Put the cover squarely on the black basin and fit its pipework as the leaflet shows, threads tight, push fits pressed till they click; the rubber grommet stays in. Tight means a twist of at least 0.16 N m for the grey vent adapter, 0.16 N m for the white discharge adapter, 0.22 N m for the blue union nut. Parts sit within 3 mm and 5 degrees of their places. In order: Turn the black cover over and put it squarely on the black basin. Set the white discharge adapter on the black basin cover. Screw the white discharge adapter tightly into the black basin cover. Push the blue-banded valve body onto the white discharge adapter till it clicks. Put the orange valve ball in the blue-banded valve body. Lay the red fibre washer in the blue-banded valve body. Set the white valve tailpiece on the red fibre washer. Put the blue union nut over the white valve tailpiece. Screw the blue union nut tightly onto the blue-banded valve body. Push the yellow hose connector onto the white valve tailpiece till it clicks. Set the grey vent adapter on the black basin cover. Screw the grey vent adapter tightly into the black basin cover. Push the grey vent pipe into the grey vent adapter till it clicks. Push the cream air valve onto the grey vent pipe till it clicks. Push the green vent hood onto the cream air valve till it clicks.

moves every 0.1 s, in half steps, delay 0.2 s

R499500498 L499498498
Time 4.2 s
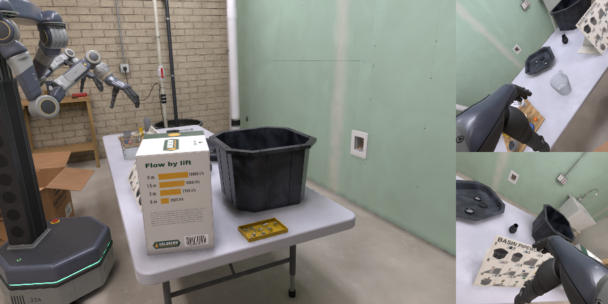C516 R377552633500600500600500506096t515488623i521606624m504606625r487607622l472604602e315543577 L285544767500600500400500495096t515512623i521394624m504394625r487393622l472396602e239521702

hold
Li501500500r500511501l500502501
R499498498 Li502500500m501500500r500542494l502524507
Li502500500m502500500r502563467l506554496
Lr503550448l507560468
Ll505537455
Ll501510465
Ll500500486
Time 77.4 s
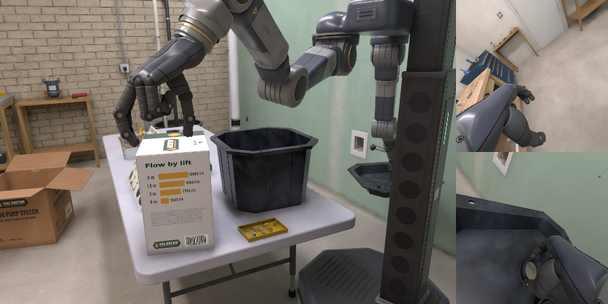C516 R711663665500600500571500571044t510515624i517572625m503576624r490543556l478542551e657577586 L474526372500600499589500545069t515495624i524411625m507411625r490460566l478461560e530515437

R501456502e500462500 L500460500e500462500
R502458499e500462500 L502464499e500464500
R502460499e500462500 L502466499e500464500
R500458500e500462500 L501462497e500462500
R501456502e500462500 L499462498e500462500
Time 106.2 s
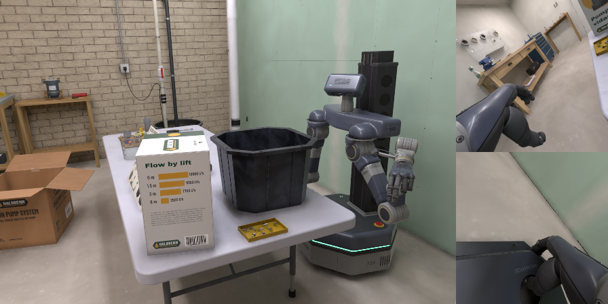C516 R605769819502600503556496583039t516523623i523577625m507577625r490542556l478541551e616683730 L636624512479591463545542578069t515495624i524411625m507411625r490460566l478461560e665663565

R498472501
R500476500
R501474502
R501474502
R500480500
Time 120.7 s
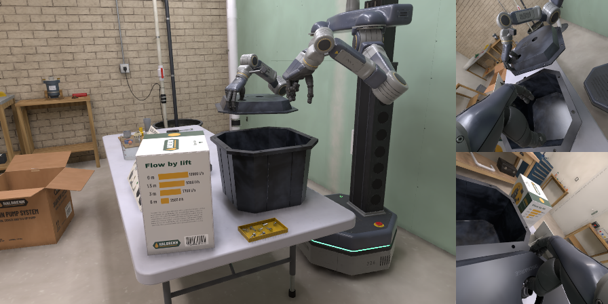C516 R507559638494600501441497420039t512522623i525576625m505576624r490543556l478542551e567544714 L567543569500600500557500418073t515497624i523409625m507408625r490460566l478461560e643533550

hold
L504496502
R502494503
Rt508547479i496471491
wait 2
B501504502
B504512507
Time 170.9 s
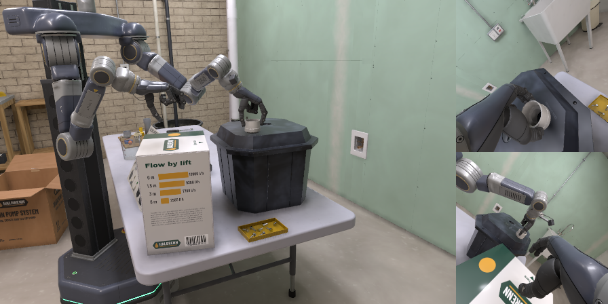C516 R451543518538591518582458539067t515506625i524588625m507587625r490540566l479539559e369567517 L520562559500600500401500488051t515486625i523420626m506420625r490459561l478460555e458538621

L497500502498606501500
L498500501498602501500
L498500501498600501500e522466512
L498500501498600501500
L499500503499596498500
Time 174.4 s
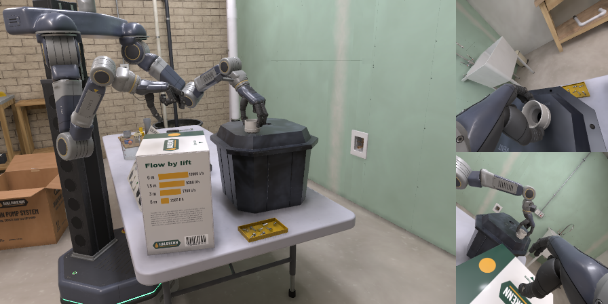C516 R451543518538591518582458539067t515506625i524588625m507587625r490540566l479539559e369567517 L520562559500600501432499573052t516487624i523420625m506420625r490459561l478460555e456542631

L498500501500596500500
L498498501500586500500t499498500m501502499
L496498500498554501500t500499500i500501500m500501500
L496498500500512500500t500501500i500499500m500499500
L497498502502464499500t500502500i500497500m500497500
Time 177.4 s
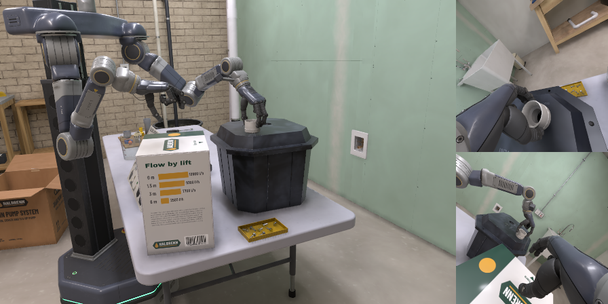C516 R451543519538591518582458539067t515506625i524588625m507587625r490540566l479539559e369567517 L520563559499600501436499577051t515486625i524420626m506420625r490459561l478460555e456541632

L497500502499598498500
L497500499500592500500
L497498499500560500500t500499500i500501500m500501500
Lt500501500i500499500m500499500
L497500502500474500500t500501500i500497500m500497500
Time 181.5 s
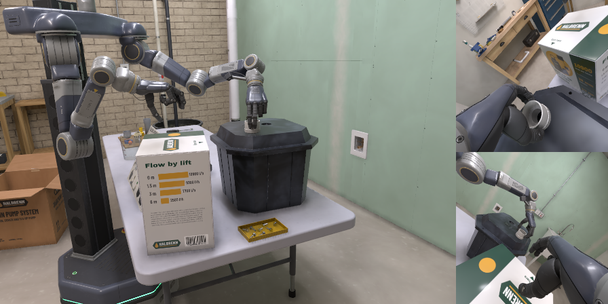C516 R451543518538591518582458539067t515506625i524588625m507587625r490540566l479539559e369567517 L520563559500600500494500600056t515489625i524417625m506418625r490459561l478460555e463531630

L499498498500396500500r500501503l501501503
L497498499500394500500r500500502l501501503
L497498499502392499500r500500502
L500498500502392499500r500500502
L500498500502390499500
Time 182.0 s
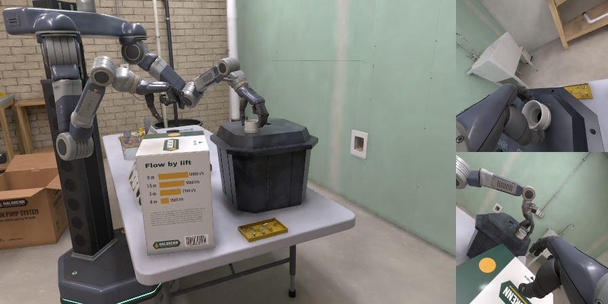C516 R451543518538591518582458539067t515506625i524588625m507587625r490540566l479539559e369567517 L520563559499600499414500551060t515491625i524416625m506416625r490459564l479461558e455543630

L498498501502414499500t500492500i500509500m500509500
L497498499502460499500t500498500i500502500m500501500
L498500501501490502500t500495499i500502500m500502499r500500498l500500499
Li499501500m500501499r500500497l500500498
Lt501495500l500500497
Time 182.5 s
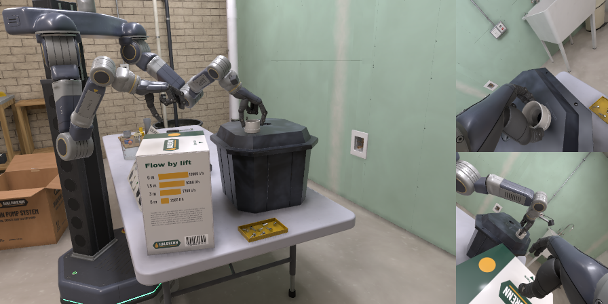C516 R451543518538591518582458539067t515506625i524588625m507587625r490540566l479539559e369567517 L520562559501600499403501474053t515488625i524420625m506420626r490460566l479461559e455540616

L498498501t500496500i500503500m500502500r500500497
Ll500499498
L498498501500526500500t500496500m500502500r500499498
L498500501500570500500
L498500501500598500500e492520569
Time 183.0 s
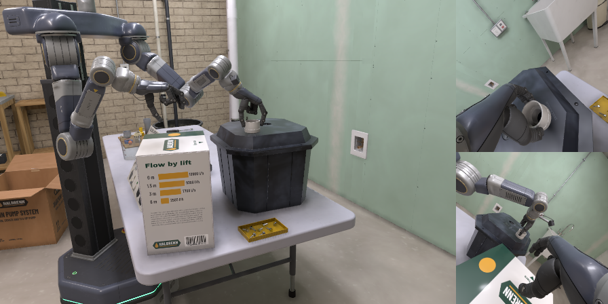C516 R451543518538591518582458539067t515506625i524588625m507587625r490540566l479539559e369567517 L520563559500600500404500474052t515487624i524420625m506420625r490460562l478461556e456540615

L497500502500608500500
L498500501500608500500
L498500501498606501500
L498500501498604501500
L498500501498604501500
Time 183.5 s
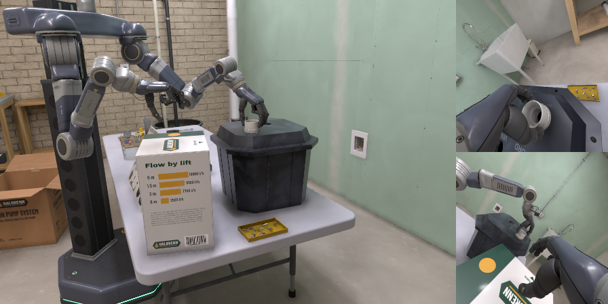C516 R451543519538591518582458539067t515506625i524588625m507587625r490540566l479539559e369567517 L520563559500600501417499556051t515486624i524420625m506420625r490459561l478460555e455543630

L498500501500602500500
L498500501500598500500
L498500501498590501500t500497500i500502500
L497498502497556499500t500499500i500501500m500501500
L497498502499516498500t500501500i500499500m500499500
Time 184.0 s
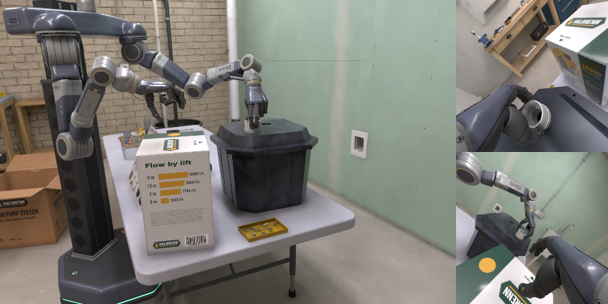C516 R451543518538591518582458539067t515506625i524588625m507587625r490540566l479539559e369567517 L520563559499600501499499600051t515486624i524420625m506420625r490459561l478460555e463530628

L497500502502468499500t500502500i500498500m500498500
L497500502500430500500t500503500i500496500m500496500e472556549
L497498502500410500500m500497500
L498498501500400500500t500502500r500500501l500500501
L499498498500396500500r500500502l500501502
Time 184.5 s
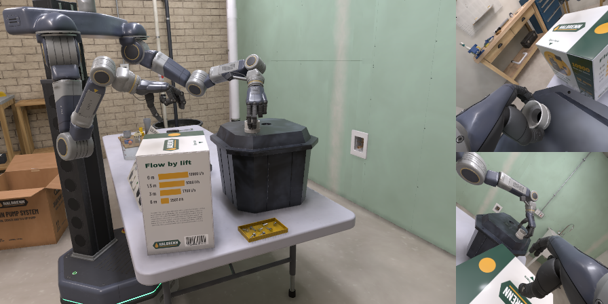C516 R451543518538591518582458539067t515506625i524588625m507587625r490540566l479539559e369567517 L520563559500600500498500600056t515489625i524418625m506418625r490459561l478460555e463531629

L498498497499396498500l501501503
L497498499499396498500r500500502
L497498499500394500500r499500502l500500502
L499500498501392502500
L500500500503390501500r500500502l500500501e514476429
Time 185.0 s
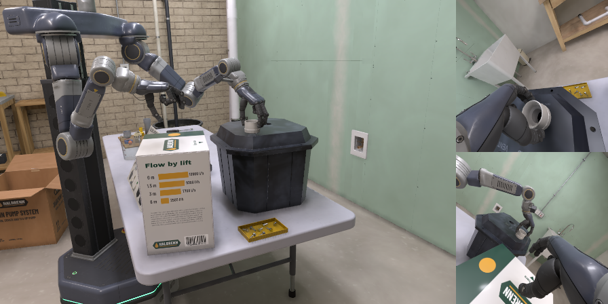C516 R451543518538591518582458539067t515506625i524588625m507587625r490540566l479539559e369567517 L520563559500600499416500554060t515490625i524416625m506416625r490459563l479461558e454543631

L498498501502406499500t500493500i500507500m500507500r500501502
L498496501502450499500t500499500i500501500m500501500
Lt500495500i499502500m500502500r500500499l500500499
Li499501500m500501500r500500497l500500497
L497500502500500500500t500496500m500502500l501500497
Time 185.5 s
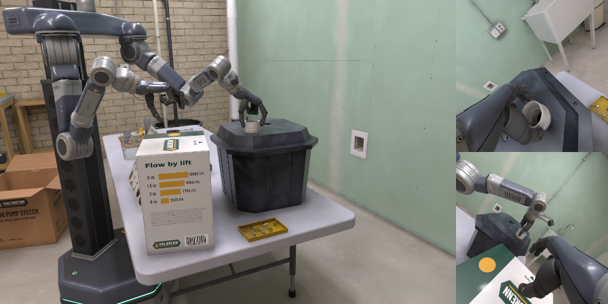C516 R451543518538591518582458539067t515506625i524588625m507587625r490540566l479539559e369567517 L520563559501600499403500474053t515488625i524419625m506419625r490460566l479461559e456539616

L498500501t500496500i500502500m500502500r500500497
Li500502500l500499498
L498500501500518500500m500502500r500499498
L498500501500560500500t500496500i500502500
L498500501501594502500
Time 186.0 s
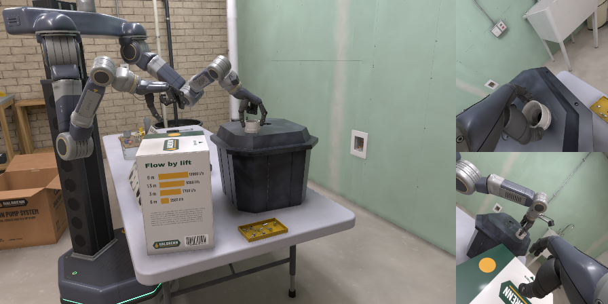C516 R451543518538591518582458539067t515506625i524588625m507587625r490540566l479539559e369567517 L520563559501600500404500474052t515487625i523419625m506419625r490460562l479461556e456539616

L498500501500608500500e496512569
L498500501498608501500
L498500501498606501500
L498500501498604501500
L498500501500604500500
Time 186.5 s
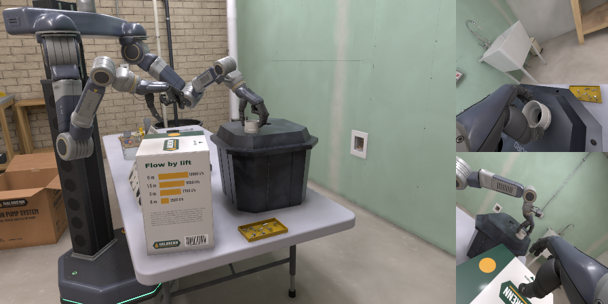C516 R451543519538591518582458539067t515506625i524588625m507587625r490540566l479539559e369568516 L520563559500600500415500553052t515486625i523419626m506419625r490459561l478460555e455542631

L498500501500604500500
L498500501498600501500
L498500501498592501500
L497498502499564498500t500498500i500501500m500501500
Lt500501500i500499500m500499500
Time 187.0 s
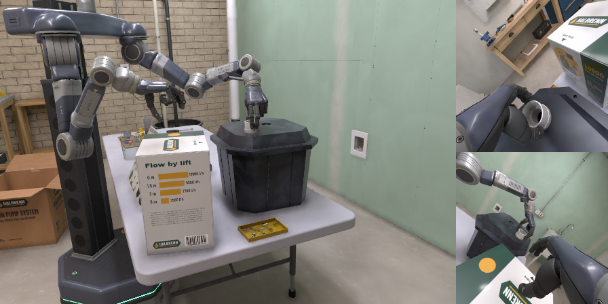C516 R451543518538591518582458539067t515506625i524588625m507587625r490540566l479539559e369568516 L520563559499600500496500600052t516486625i523419626m506419625r490459561l478460555e463531629

L498500501500478500500t500502500i500498500m500498500
L498500501500436500500t500503500i500497500m500497500
L497498502500412500500t500503500m500497500e465560553
L496498500500402500500e460560535
L497498499500398500500r500500502l500500502e457558504
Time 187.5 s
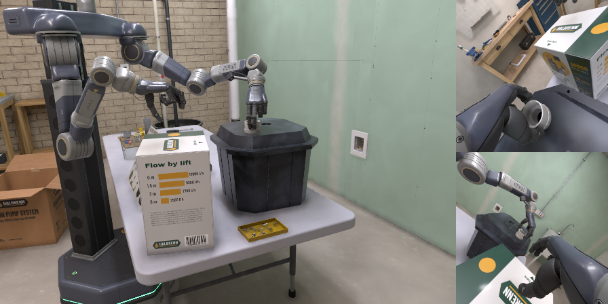C516 R451543518538591518582458539067t515506625i524588625m507587625r490540566l479539559e369568516 L520563559500600500501500600056t516488625i524417626m506418625r490459561l478460555e464530628

L499498498500396500500l501501503
L499498498500396500500r500500502
L497500499500394500500r500500502l501501502
L498500501502390499500r500500502l500500502
L497500499502390499500
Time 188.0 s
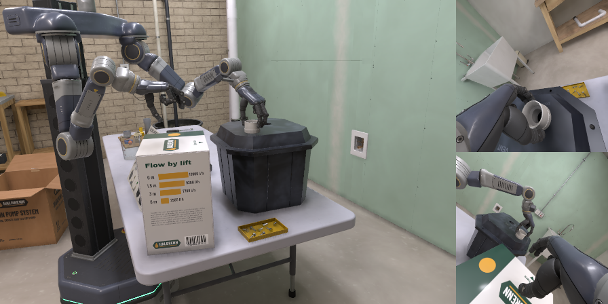C516 R451543518538591518582458539067t515506625i524588625m507587625r490540566l479539559e369567517 L520563559499600499419500558060t516491625i524416626m506416625r490459563l479461558e454543630

L499498498502402499500t499497500i500504500m500505500r500501502
L498498501503442501500t499490500i500511500m500511500r500501501
L498498501503480501500m500507500
Lt500501499i500500499m500501499
Lt501498499i500499499m500501499r500500498l500500498
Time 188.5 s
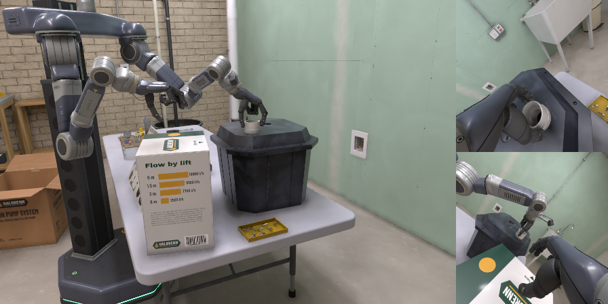C516 R451543518538591518582458539067t515506625i524588625m507587625r490540566l479539559e369567517 L520563559501600499403500475052t515487625i524420626m506420626r490460566l479461560e455541615

Lr500500497
Lt501495500i499503500m500503500r500500497l501500497
L497498502500510500500r500500497
L498498501498550501500m500504499r500499498l500499498e499512543
L498500501498590501500i500503500r500499498
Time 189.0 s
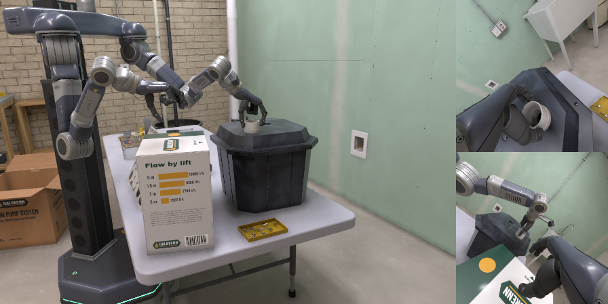C516 R451543518538591518582458539067t515506625i524588625m507587625r490540566l479539559e369567517 L520563559500600500404500474052t515487624i524420625m506420625r490460563l479461557e455540614

L497500502500606500500
L497498502500610500500t499496500m500503500
L498498501498608501500
L499498503498604501500
L499500503497604499500
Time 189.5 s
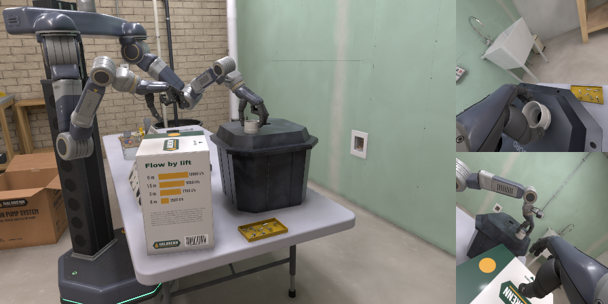C516 R451543519538591518582458539067t515506625i524588625m507587625r490540566l479539559e369567517 L520563559500600501413499549051t516487625i524421625m506421625r490459561l478460555e454544628

L499500503498604501500
L501498502500598500500
L501500502500594500500t497496499
L498498501498572501500t498498500i500501500m500501500
L498498501498534501500t499500500i500501500m500499500
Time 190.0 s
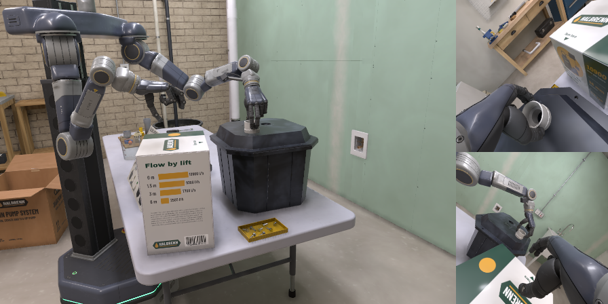C516 R451543518538591518582458539067t515506625i524588625m507587625r490540566l479539559e369567517 L520563559500600501492499600051t517487625i524421625m506421626r490459561l478460555e462533629

L498498501500488500500t500501500i500499500m500498500
L497498502500442500500t500503500i500497500m500497500e479546542
L497498502500416500500t500503500i500496500m500496500
L497498502500404500500t500502500i500496500m500496500r500500501
L497498499500398500500r500500502l500500502
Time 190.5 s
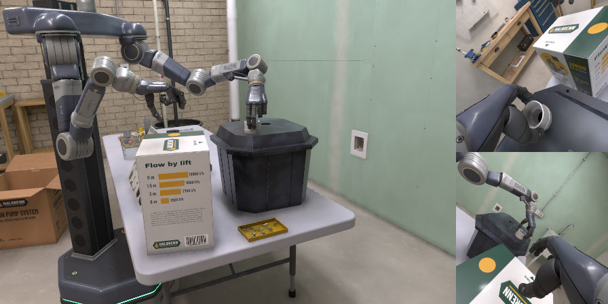C516 R451543518538591518582458539067t515506625i524588625m507587625r490540566l479539559e369567517 L520563559500600500504500600055t516489625i524419625m506419626r490459561l478460555e464530627

L496498498500396500500r500501503l501501503
L496498498500396500500t499500500r500501503
L499498498500394500500r500500502l500501502
L499500498500392500500r500500502
L497500499500392500500l500500501e510484437
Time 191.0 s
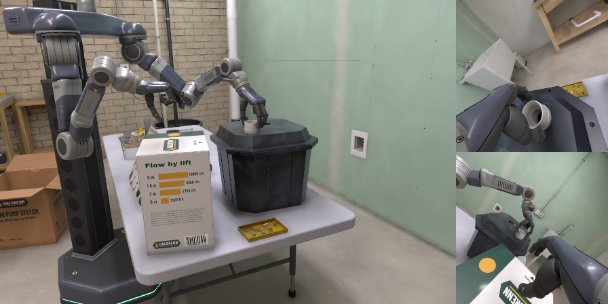C516 R451543518538591518582458539067t515506625i524588625m507587625r490540566l479539559e369567517 L520563559500600500421500561060t516491625i524416625m506415626r490460564l479461558e454543631

L498498501502396499500t500498500i500503500m500504500
L498496501503432501500t500489500i500511500m500512500
L497498499501474502500
Lt500496500i500505500m500501500
L497500502t501498500i499500500m500502499
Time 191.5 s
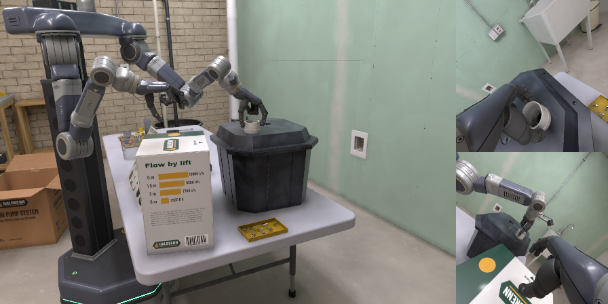C516 R451543518538591518582458539067t515506625i524588625m507587625r490540566l479539559e369567517 L520563559501600499403500476053t515488625i524420625m506420626r490460566l479461559e456540616

Lt501497499r500500498l500500498
Lt501496499r500500497
L497500502500506500500t500496499i500502499m500503499l501500497
L497500502500542500500t500497500r500500498l501499498
L498500501500584500500
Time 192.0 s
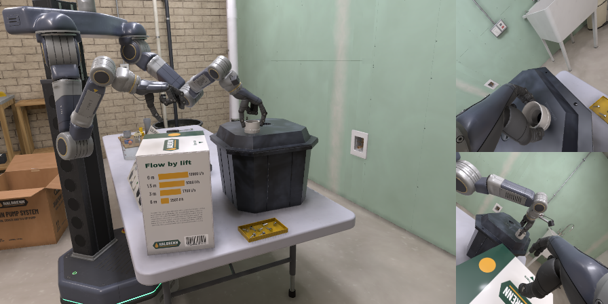C516 R451543518538591518582458539067t515506625i524588625m507587625r490540566l479539559e369567517 L520563559500600499404500474051t515487624i524421626m507421626r490460564l478461558e456539615

L498500501500604500500t499497500r499499498l500499499e495516570
L497500502500608500500
L498498501500608500500
L499500503498606501500
L499500503498604501500
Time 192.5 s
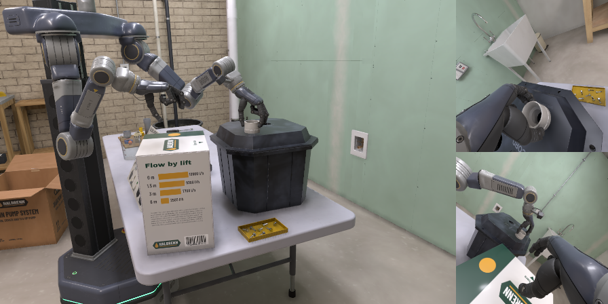C516 R451543518538591518582458539067t515506625i524588625m507587625r490540566l479539559e369567517 L520563559500600500411500545051t516487624i524421625m506421625r490459561l479460555e454543629

L499498503497604499500
L501498502497602499500
L501500502500596500500
L500498500500578500500t499498500i500501500m500502500
L498498501498542501500t499500500i500501500m500501500
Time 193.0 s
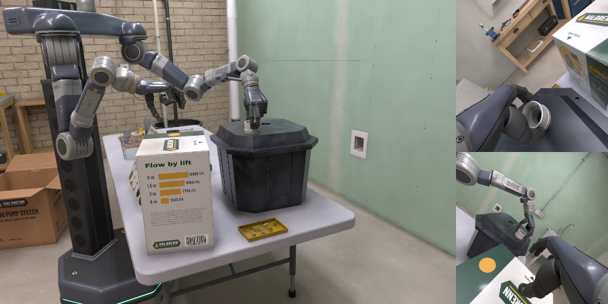C516 R451543518538591518582458539067t515506625i524588625m507587625r490540566l479539559e369567517 L520563559500600500489500599051t516487624i524422625m507421625r490459561l479459555e462533630

L498498501498498501500t499501500i500499500m500498500
L499498503500452500500t499502500i500497500m500497500
L499498503500420500500t500503500i500496500m500496500e468560551
L497498502500404500500t500502500m500497500
L497498499500398500500i500498500m500497500r500500501l500500501
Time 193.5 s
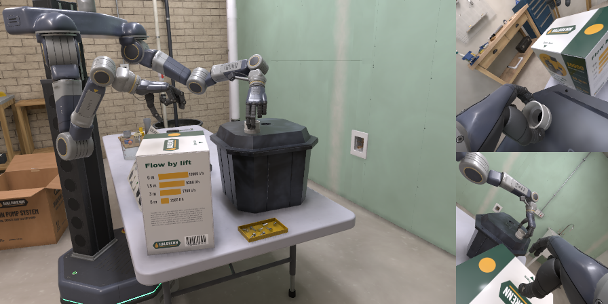C516 R451543518538591518582458539067t515506625i524588625m507587625r490540566l479539559e369567517 L520563559500600500508500600054t516489625i524420625m507419625r490459561l479459555e464529627

L496498498500398500500t499500500r500500502l500500502
L496498498500396500500i499499500r500501503
L499498498500394500500r500500502
L499498498500392500500r500500502l500500501
L497498499502392499500r500500502
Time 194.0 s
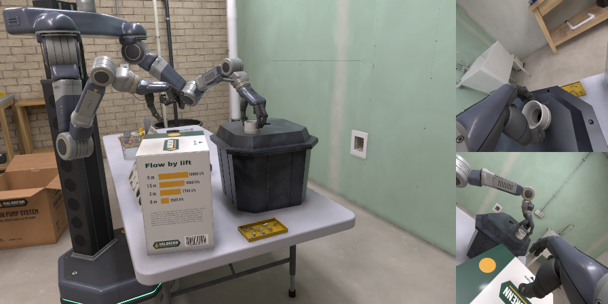C516 R451543518538591518582458539067t515506625i524588625m507587625r490540566l479539559e369567517 L520563559499600500423500564060t516491625i524417625m507416625r490460563l478460557e455542632

L498498501502392499500t500499500i500502501m500502500l501501502e515472427
L498498501502422499500t500490500i500506501m500510500
L498498501503468501500t500489500i500505500m500511500
L498500501501494502500t500496500i500505500m500505500
Lt500499500i500501500m500501500
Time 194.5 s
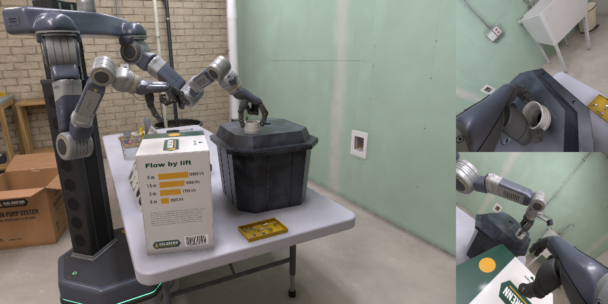C516 R451543518538591518582458539067t515506625i524588625m507587625r490540566l479539559e369567517 L520563559501600499403501476055t515489625i523419626m507419625r490460566l479460559e456539617

Lt500496500i500502500m499502499r500500498l500500499
Lr500500497l500500497
Lt500495499m500503499
L497500502500532500500r500500497l500500498
L498500501500576500500
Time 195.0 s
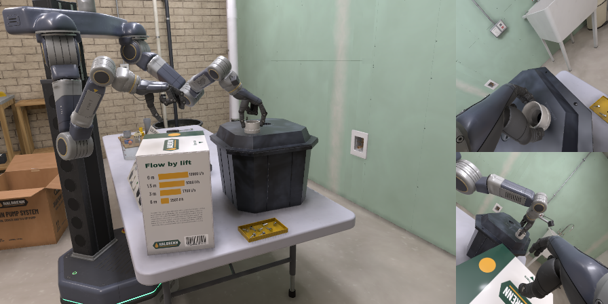C516 R451543518538591518582458539067t515506625i524588625m507587625r490540566l479539559e369567517 L520563559500600500403500474051t515487625i524421626m506421625r490460564l479460557e456539616

L498500501500600500500
L497498502500606500500e498508563
L498498501500606500500r500499499l501499499
L498498501498602501500
L499498503497574499500t500498500i500501500m500501500l500500499
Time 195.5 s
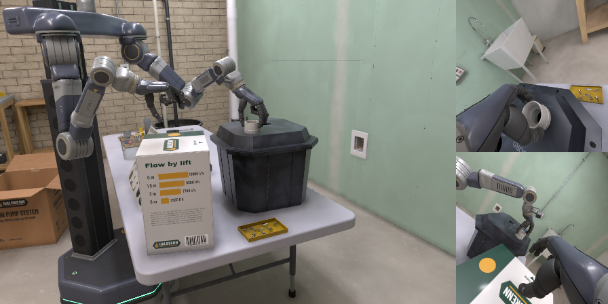C516 R451543518538591518582458539067t515506625i524588625m507587625r490540566l479539559e369567517 L520563559500600501413500549051t516487624i524421626m506421625r490460562l478460556e455542629

L501498502497532499500t500499500i500499500m500499500r500501501l500501501
L498498501500480500500t499501500i500498500m500498500
L497498499501432502500t499503500i500497500m500497500
L497500499500406500500t499503500i500496500m500496500
L497498499500396500500e499502458
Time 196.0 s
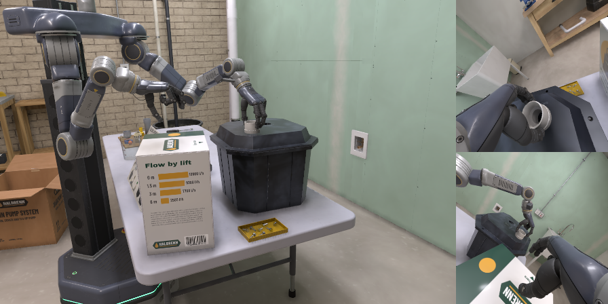C516 R451543518538591518582458539067t515506625i524588625m507587625r490540566l479539559e369567517 L520563559500600500430500571054t516488624i524420626m506419625r490460562l478461556e456541633

L497498499500394500500t500501500i500498500r500500501l500500501
L500498500502394499500r500500502l500500502
L497498499502418499500t500490500i500508500m500509500r500499504l501500503
L497496499502460499500t500496500i500501500m500501500
Lt500495500i500501500m500501500r500499500l501500500
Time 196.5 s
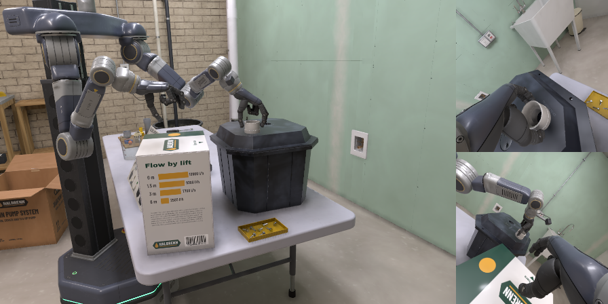C516 R451543518538591518582458539067t515506625i524588625m507587625r490540566l479539559e369567517 L520563559500600499401500484059t515491624i524416626m506416625r490460563l478461558e456541620

Lt500496499i500501499m500503499r500500497l500500498
L498500501500514500500t500495500
L498500501500536500500r500500497l500500498
L499498503500552500500l500499498e497510544
L498498501500556500500r500499498
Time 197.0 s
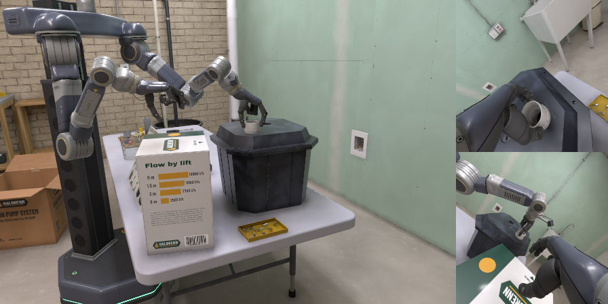C516 R451543518538591518582458539067t515506625i524588625m507587625r490540566l479539559e369567517 L520563559500600500402500481051t515486624i524420625m506419625r490460563l479461557e456540617

L498498501500544500500
hold
L498498501499504498500
hold
hold
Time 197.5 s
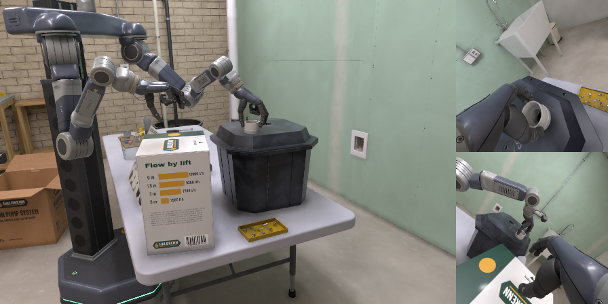C516 R451543518538591518582458539067t515506625i524588625m507587625r490540566l479539559e369567517 L520563559500600500401500516051t516486625i524420625m506419625r490459561l478460555e455542625

Lt500483498i499507500m500508499
Lt501466491i498516498m499517496l500500499
Lt504450480i498525495m499525492r500499498l500500498
L498500501500502500500t504449478i498525494m499526491r500500497l500499498
L499506503t505448477i497527493m500528490r500499497l501499498
L501512502i497527493l500499498
L501518502r499499498
L501524502501502502500l500500499
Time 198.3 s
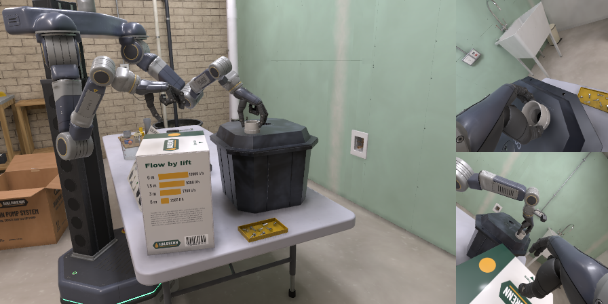C516 R451543518538591518582458539067t515506625i524588625m507587625r490540566l479539559e369567517 L519563559501600500402501517047t516483624i524422625m506420625r490458558l478459553e455542626

L501524502501514502500
L499524503501528502500
L499524503501534502500
L499524503501534502500
L499524503501534502500
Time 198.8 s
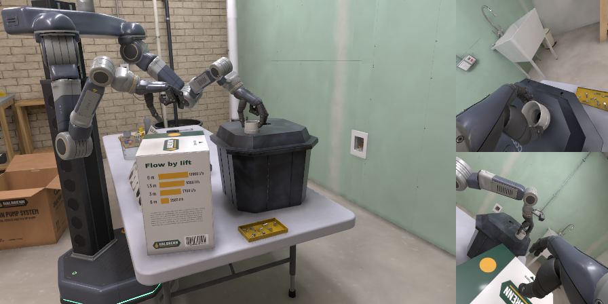C516 R451543518538591518582458539067t515506625i524588625m507587625r490540566l479539559e369567517 L519563559501600499404501528047t515484624i524423625m507421625r490457556l478458551e454543627

L501524502501532502500
L501524502501520502500
L501524502501508502500
hold
hold
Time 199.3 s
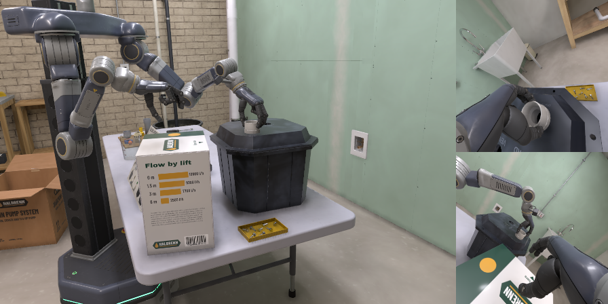C516 R451542519538591518582458539067t515506625i524588625m507587625r490540566l479539559e369567517 L519563559501600499415501553047t515484624i524423625m507421625r490457556l478458551e454543631

L498524501501512502500e498502511
L498524501501526502500
L501524502501532502500
L501524502501532502500
L500524500501530502500
